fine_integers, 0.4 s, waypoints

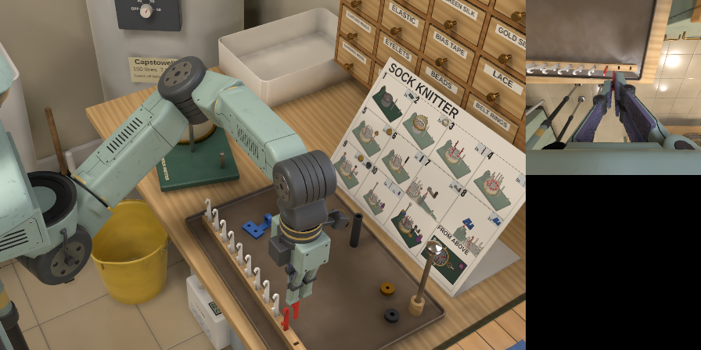R 558 -271 164, 0 0 -100, 7 -100 0, 3. Base. Camera 195 -811 1016, 35 64 -68, 88 -47 2
55766,-27084,16364,31380,1109,74,310,0,0,0

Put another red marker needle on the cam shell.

58001,-17725,20837,30887,5567,15,1,2,0,1
